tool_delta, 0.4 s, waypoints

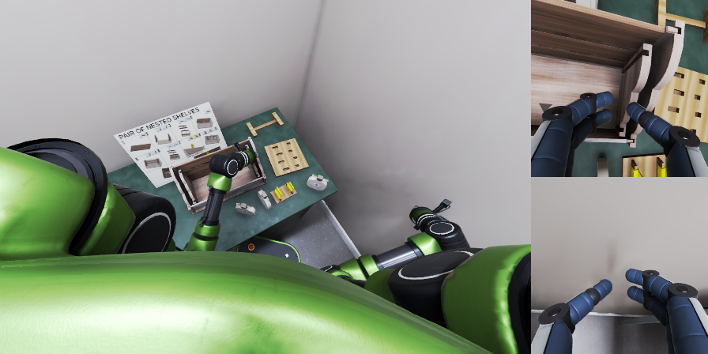R 632 671 146, 77 61 18, 49 -39 -78, 16, tips 0 -17 145, 12 16 146, -12 16 146. L -83 703 410, -4 90 44, 89 -17 43, 16, tips 0 17 146, 12 -16 147, -12 -15 147. Base. Camera 861, 0 91 42, 100 0 0

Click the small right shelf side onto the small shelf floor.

R500500500500500500499t500501501i500500500m500500500 L504500507500500500501t500500501i500500500m500501500 B500500500
